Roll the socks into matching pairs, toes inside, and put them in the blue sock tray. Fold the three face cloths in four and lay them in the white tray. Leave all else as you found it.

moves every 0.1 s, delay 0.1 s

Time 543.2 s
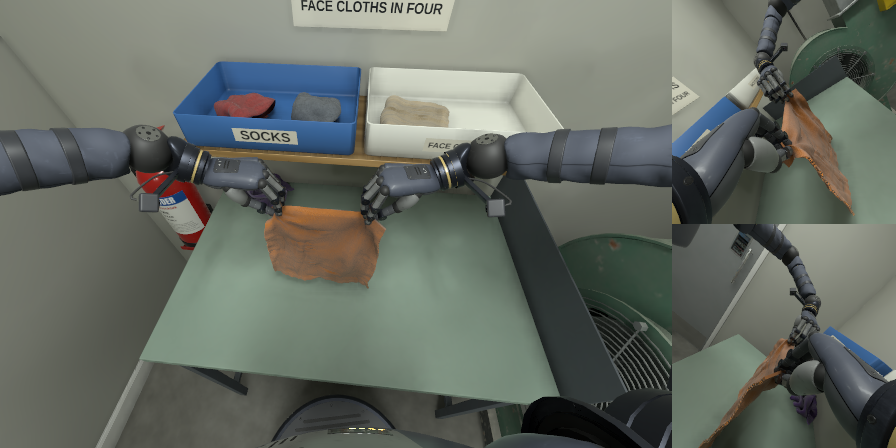C552 R515602334450587496414450493000t514540625i521551626m504550627r487547621l472549610e614541295 L467605339537593503407537493000t516455622i520442626m503447624r488450622l473449609e380540282 E494552

R502502514500508500500 L501519515
R501504508500508500500 L500521509
R500507501501506500500 L499521502m501508496
R500512492 L498521493
R499516485500500500500 L497519486
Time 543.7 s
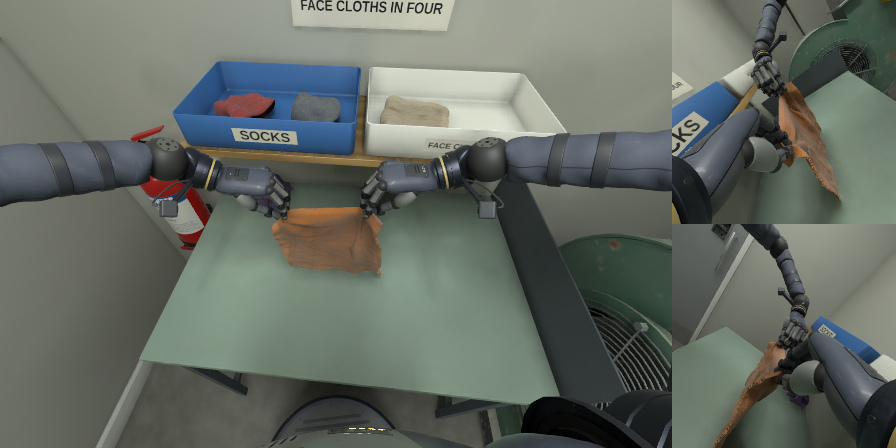C552 R515605336450587501413450501000t514540625i521551626m504550627r487547621l472549610e615543293 L467614340537593503407537493000t516455622i520442626m503447624r488450622l473449609e382546285 E494552

R499515480500498500500 L496516480
R499511478500497500500 L497511478
R499509477500497500500 L497510476
R499509476500497500500 L496510476
R498510476500497500500 L496511476
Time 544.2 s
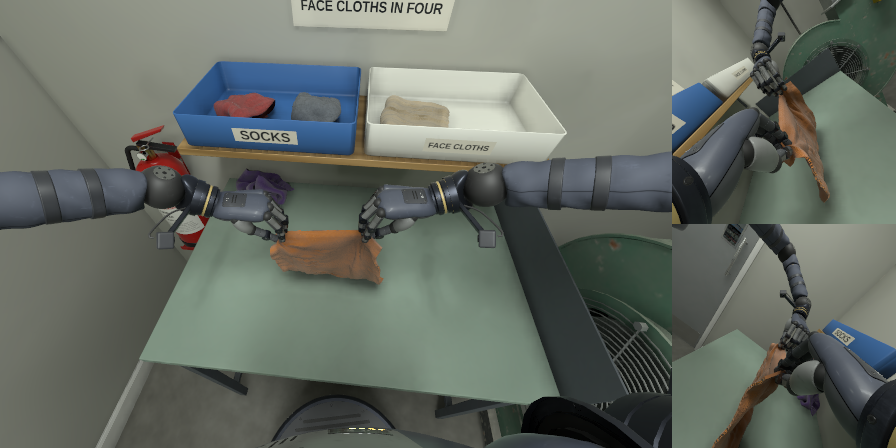C552 R513612323450587498413450496000t514540625i521551626m504550627r487547621l472549610e617546292 L465620328537593503407537493000t516455622i520442626m503446625r488450622l473449609e377548279 E494552

R498511477 L497512477
R498512478500499500500 L497514479
R499513479500499500500 L497515479
R499515480 L497516480
R499516481500499500500 L497517481
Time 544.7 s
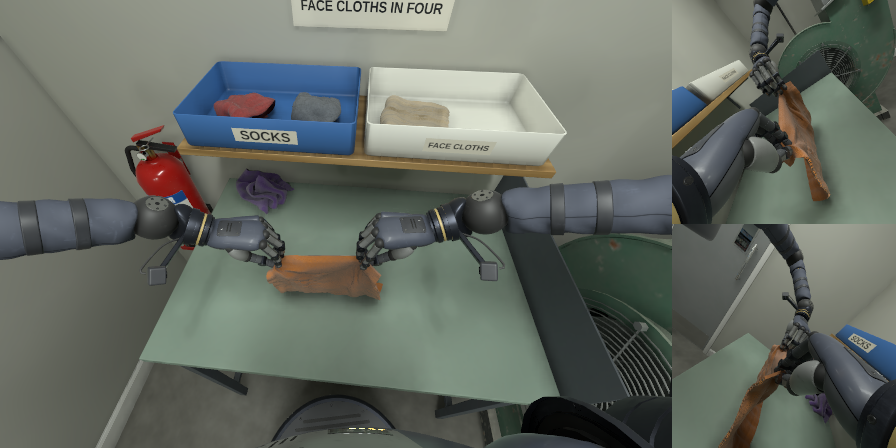C552 R512618313450587496414450494000t514540625i521551626m504550627r487547621l472549610e619550290 L465626318537593503407537493000t516455622i520442626m503446624r488450622l473449609e373551273 E494552

R499517482 L497518481
R499519483 L497520483
R499520484 L497522485
R499521486 L498522487
R500522489 L498523489
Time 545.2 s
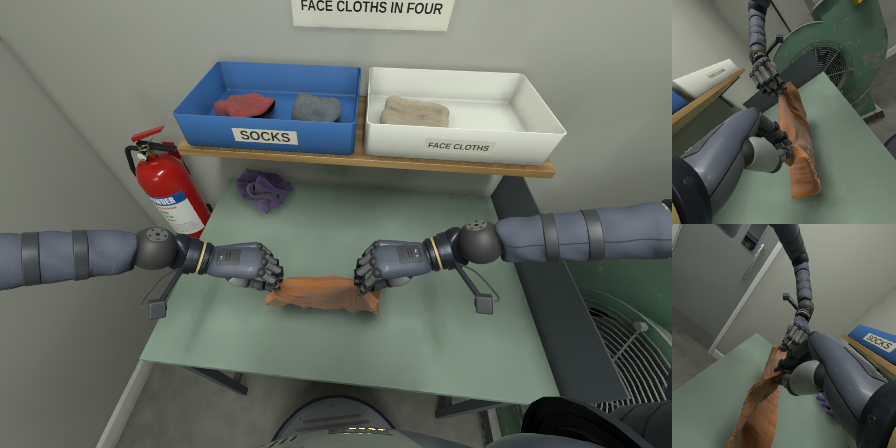C552 R511628304450587496414450493000t514540625i521551626m504550627r487547621l472549610e620557289 L464636309537593503407537493000t516455622i520442626m503447624r488450622l473449609e371557270 E494552

R500523492 L498524492
R500520494 L498520495
R500514496 L499515497
R501507498 L499509498
R501503499
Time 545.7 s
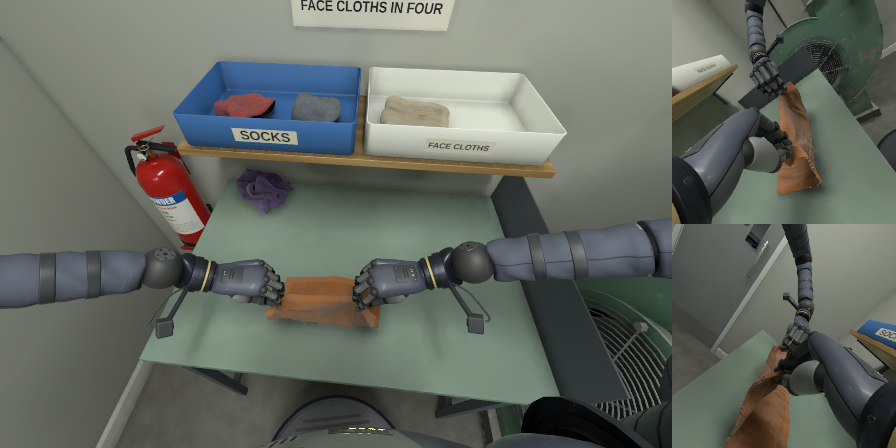C552 R511636302450587496414450493000t514540625i521551626m504550627r487547621l472549610e619563289 L463644306537593503407537493000t516455622i520442626m503447624r488450622l473449609e371562270 E494552

hold
hold
hold
hold
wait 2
R501503504500500500500 L499503504
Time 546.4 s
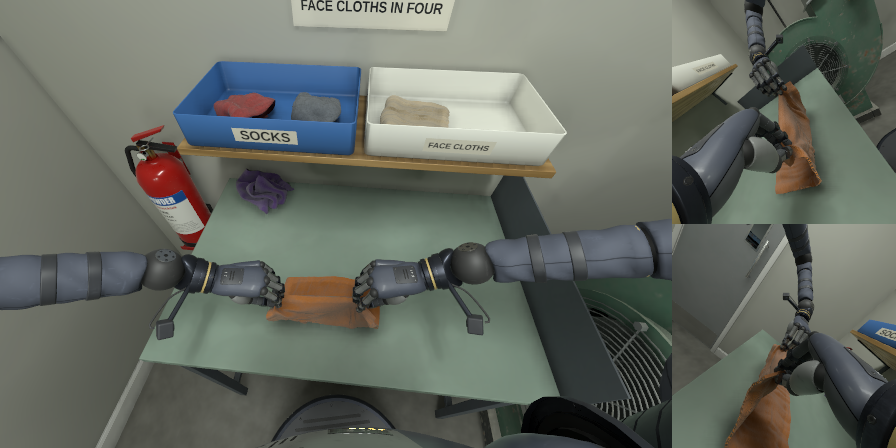C552 R511636302450587496414450493000t514540625i521551626m504550627r487547621l472549610e619563289 L463644306537593503407537493000t516455622i520442626m503446624r488450622l473449609e371562270 E494552

R501507509500499500500 L500506508500500500500
R502511515500498500500 L501509512
R503514518500497500500 L501511515500501500500
R503515520500496500500 L501511516500501501500
R503515520500496500500 L501511516500501502500
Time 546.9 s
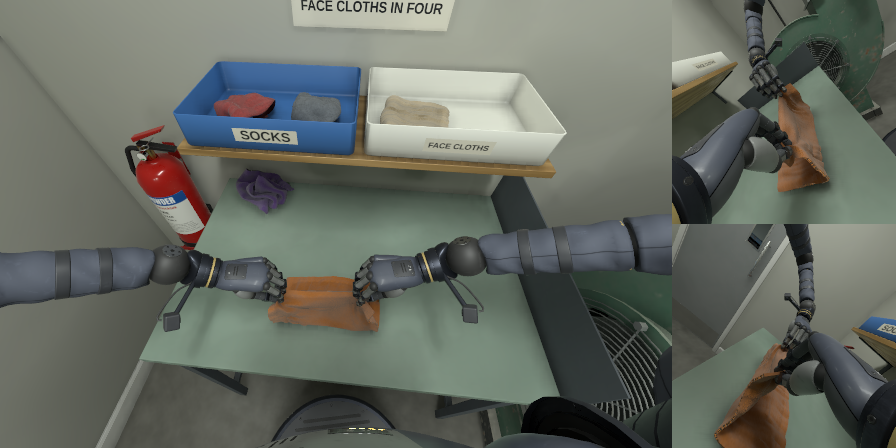C552 R512641308450587494414450490000t514540625i521551626m504550627r487547621l472549610e615566293 L464647312538593503408538495000t516455622i520442626m503447624r488450622l473449609e374566274 E494552

R502514520500495500500 L501511515500501502500
R502514520501495500500 L501511516500502502500
R503514520501495500500 L501511516
R503514519500495500500 L502510516500501502500
R503515518500495499500 L502511514500501502500
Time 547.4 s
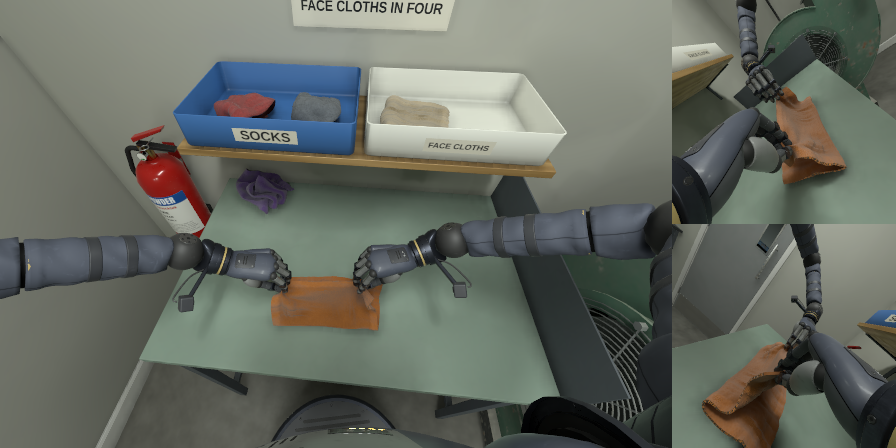C552 R513648319451586490416450481000t514540625i521551626m504550627r487547621l472549610e607570300 L464653320535594501406535497000t516455622i520442626m503447624r488451622l473449609e380569281 E494552

R503516517500495499500 L501511514500501502500
R502517516500495500500 L501512513500501502500
R502517515500496500500 L502512513500501502500
R502514512501497500500 L502510510500501502500
R501510508501498500500 L501506506
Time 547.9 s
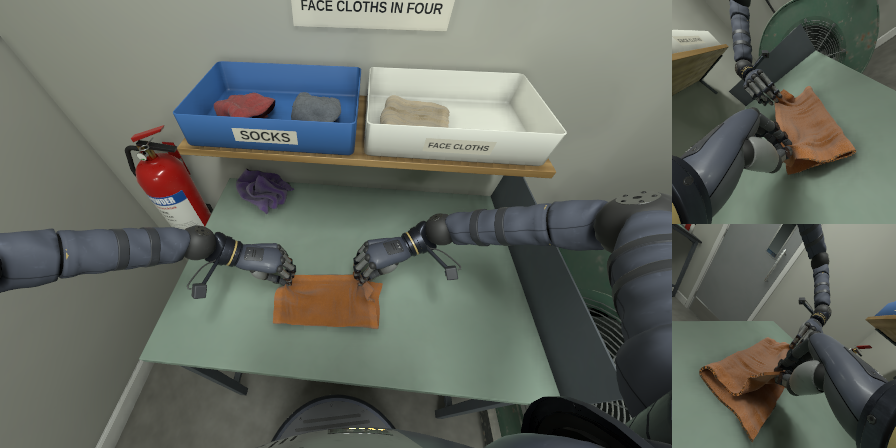C552 R514657327452587485417450474000t514540625i521551626m504550627r487547621l472549610e598576305 L466659327532595500405532499000t516455622i520442626m503447624r488451622l473449609e386572286 E494552

R501505504500499500500 L500503503
Re496498503
hold
hold
hold
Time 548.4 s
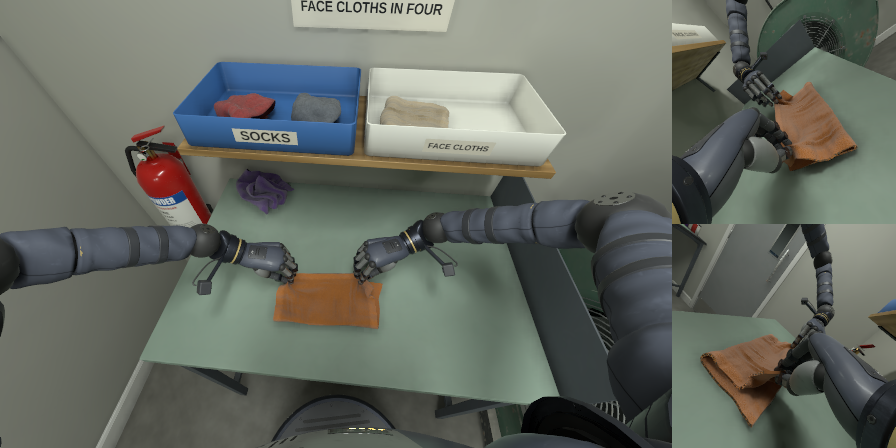C552 R515659329452586484418450473000t514540625i521551626m504550627r487547621l472549610e596576306 L466661329531595500405531499000t516455622i520442626m503447624r488451622l473449609e387573287 E494552

R501502501500499500500 L500501500500500502500
R501504502500497500500 L501503501500500503500
R502507503500496500500 L503505503500501504500
R503509504500496500500 L503507504500501506500
R504510504500496499500 L504507503500501507500
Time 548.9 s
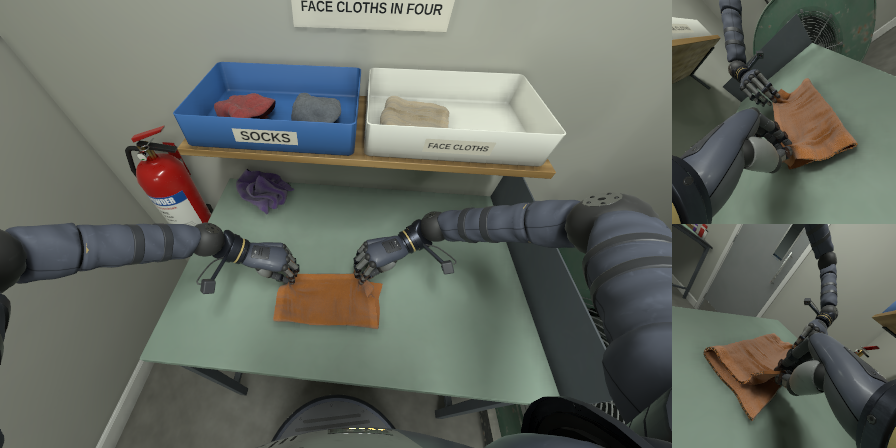C552 R515662330453586482419450469000t514540625i521551626m504550627r487547621l472549610e593579307 L466663329525597500403525500000t516455622i520442626m503447624r488451622l473449609e390572290 E494552

R504509503501496499500 L505507502500501507500
R505509502501496498500 L506507501500501508500
R505509502501497498500 L506507501500501508500
R504507501501497498500 L505505501501501506500
R503505500 L503504501501501505500
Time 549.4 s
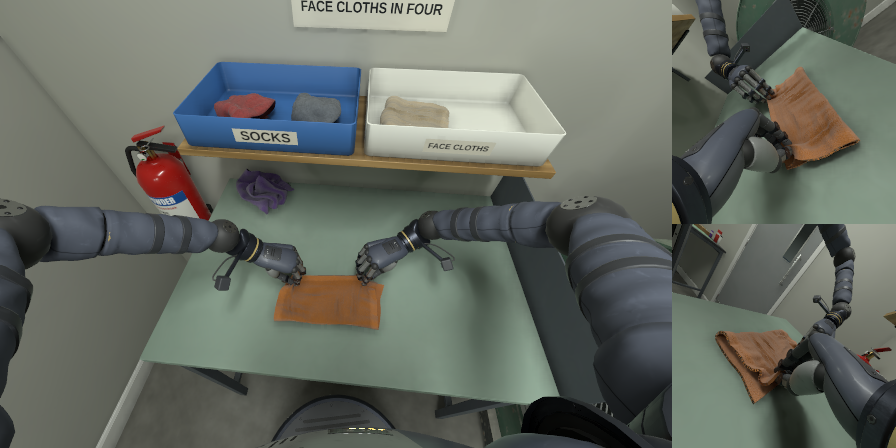C552 R517667331457588480420452463000t513540625i521551626m504550627r487547621l472549610e589581309 L469667330513599500401513502000t516455622i520442626m503447624r488451622l473449609e397568296 E494552

hold
R501501500
L500500499
hold
R500500500501500498500t506539479 Li500523490
R500499500503500492500t505527487i499488494m501494495r500506501l499505500 L500500500500500502500t502482491i500515494m501503498r499495500l499496500
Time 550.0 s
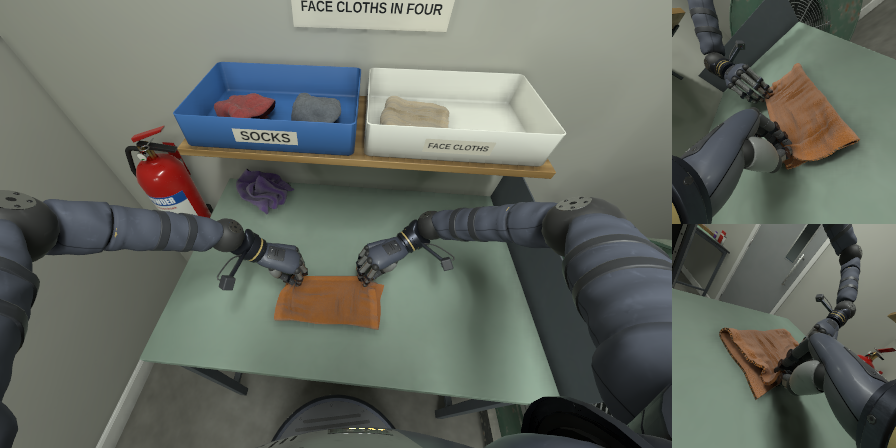C552 R518668331457588480420453462000t513540625i521551626m504550627r487547621l472549610e588581309 L469667330510599500401510503000t516455622i520442626m503447624r488451622l473449609e398567297 E494552

R500499499506500487500t503504497i500505499m500510500r500511501l499512501 L499499500500500504500t500502499i501501498m501493500r499489500l498489501
R500498500508500484500t501486500i499515501m500514500r499520501l499518500 L498499500500500505500t499518502i501491500m501487501r500484501l500481500
R500499500508500484500t501483500i498517500m500516498r500516500l501513500 L498499500500500505500t499521503i501489500m501486501r501490500l501486500
R500499500506500487500t501481501i498516500m500512498r501511499l501507499e499483505 L499499499500500505500t499521502i500489500m500489500r500491500l501492499
R501499500505500490500t500492500i500506499m500505498r501506500l501506499 L498499500500500504500t500508501i500496500m500496500r500495499l501497499
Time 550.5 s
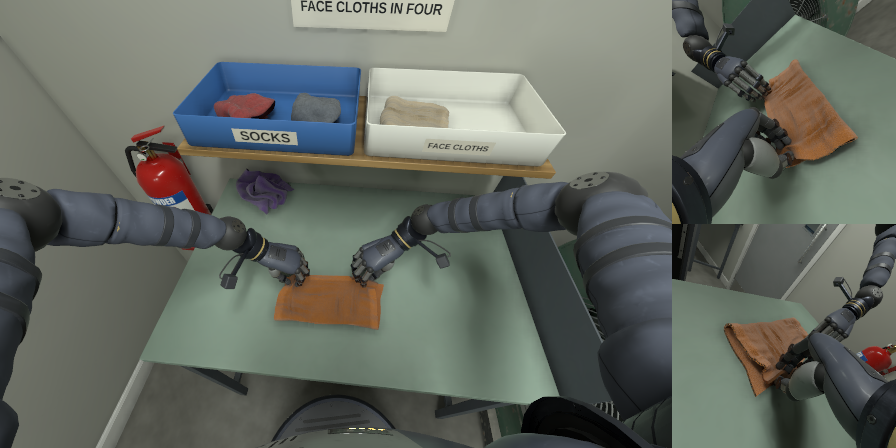C552 R519668331482598492411480458026t515526624i521567625m504568626r487566621l472567610e589570312 L468667330502600500400502503027t515474624i521432626m504432625r488435622l472431609e402562300 E494552

R502499501504500493500t500499500i500501500m500501500r500503500e501493501 L497499500500500503500t500501500
R501500501503500494500m500499500r500501500 L497499500500500503500r500498500
R502501501502500495500e499497501 L497500500
R502500501502500495500i500499500 L497499500500500502500
R502500501502500496500e501499500
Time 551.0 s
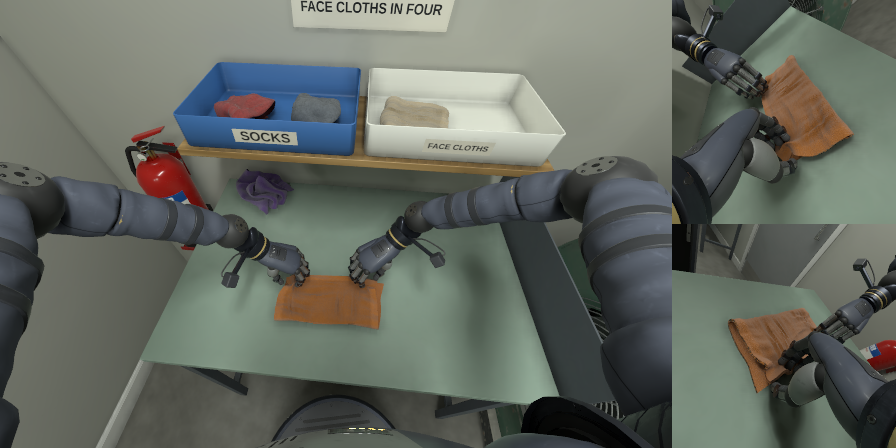C552 R520668332492600497410492457029t515525624i521569625m504569625r488569621l472571609e588566313 L466667330498600500400498503029t515475624i521431625m504431625r488431622l473429609e403559301 E494552

R501500501 L499499500500500502500e500499500
R501501500500500499500 Le500501500
Ri500499500 L500500500500500502500
L500500500
hold
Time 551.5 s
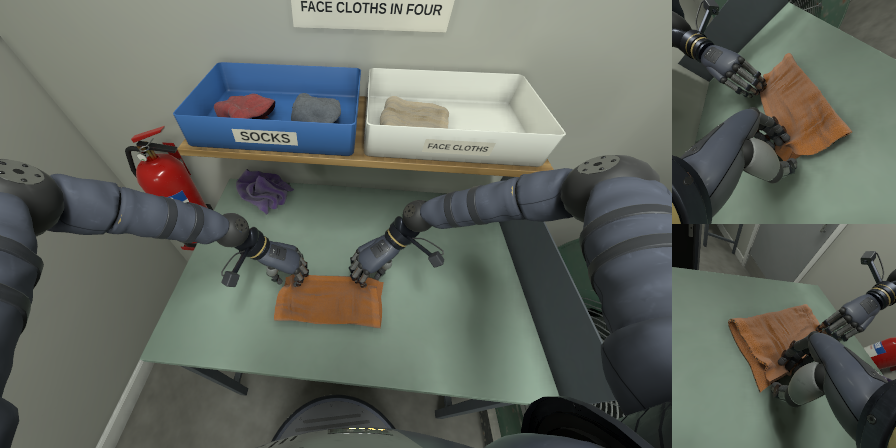C552 R521668333496600498410495457028t515525624i521568625m504569625r488569621l472571609e588566313 L466667331494600500400494502029t515475624i521431625m504431625r488431622l473429609e404558301 E494552

hold
hold
R500490499t500497500i500504500m500503500r500504501l500503500 L499490500t500503500i500497500m500497500r500496500l500496500e492497496
R500481499t500488500i500514500m500512500r499514500l501511500 L498482500500499499500t500506500i500494500m500494500r500494500l500494500e488490494
R498481499500503500500t500487500i500515500m500513500r500513500l500513500e508487498 L494479501501495497500i500495500e483490491
R496486496500505499500i500510500r500510500e508492497 L491483501501490495500m500497500
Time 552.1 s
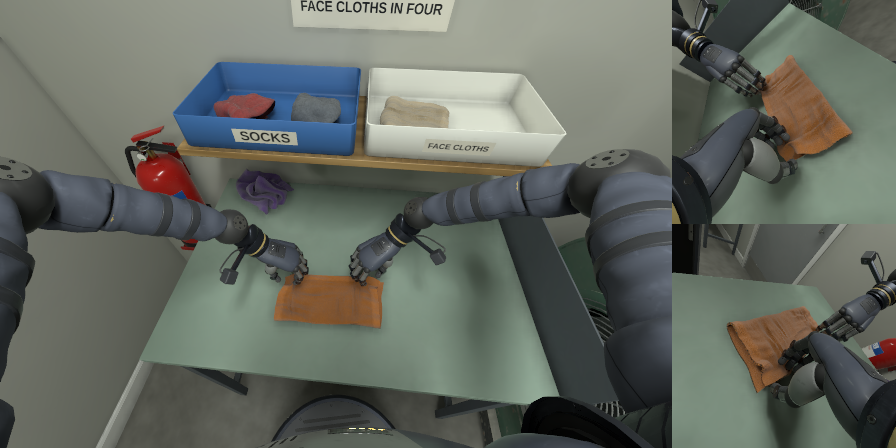C552 R521663332496600498410495458042t515519624i521576626m504576625r487577622l472578609e590562313 L465662330495600500400495501037t515479624i521427625m504427625r488427622l473425609e400555299 E494552

R492490495500507499500t500495500r500503500l500504500e507494497 L485487502501487493500
R487492494501507499500 L480489504502486493500
R484494492501507499500 L477492505502485493500
R483495490500507499500 L476492506501485492500
R483496490500508499500 L475494506501485492500
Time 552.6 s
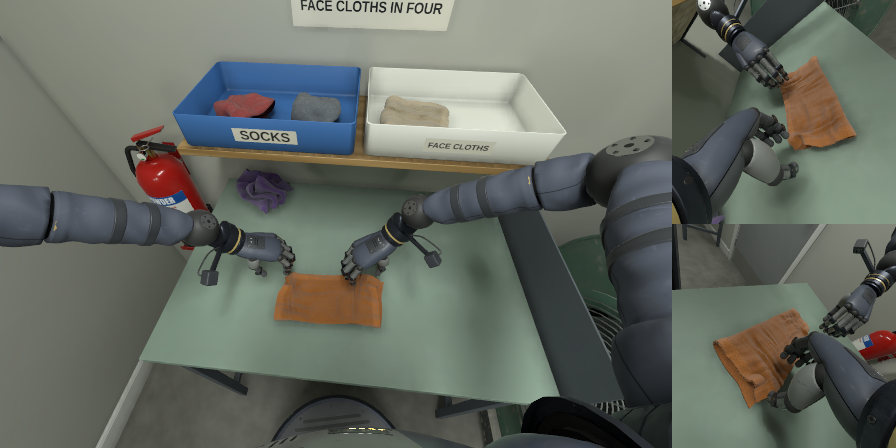C552 R514658329498600499404498471056t515511624i521582626m504582625r487583622l472585609e590557313 L455655333509600504404509474040t515481624i521426625m504426625r488425622l473424609e384556288 E494552

R484498490500507499500 L475495507502485493500
R485499491500507500500 L477495506502485494500
R487500492500507500500 L480494506502485495500
R488501492500507500500 L481494506503485496500
R488502493500507500500 L481495507503484497500
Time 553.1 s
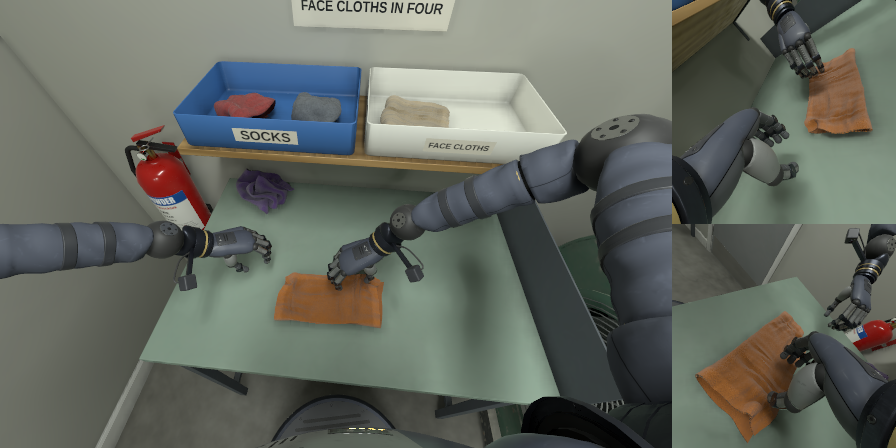C552 R507658324499600500402498483056t515511624i521582626m504582625r487583622l472585609e583553317 L445652336517598510415520451040t515481624i521426625m504426625r488425622l473424609e374560275 E494552

R488502493501508499500 L481495507503484497500
R488503493500508499500 L482495508503484496500
R488504493500507500500 L482495508504485496500
R488505493500507500500 L482496508504485497500
R489506493500507500500 L483496509503484497500
